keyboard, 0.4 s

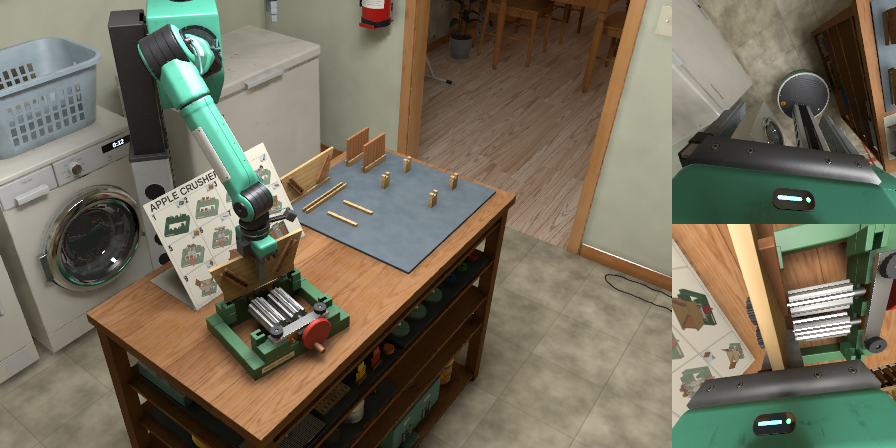R -190 1001 1212, -1 100 1, 63 1 -78, 9. L -230 709 2302, -1 100 0, 22 0 -98, 110. Base. Camera 1138, 0 58 82, 100 0 0

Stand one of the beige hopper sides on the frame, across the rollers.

R> d3 f2 x9
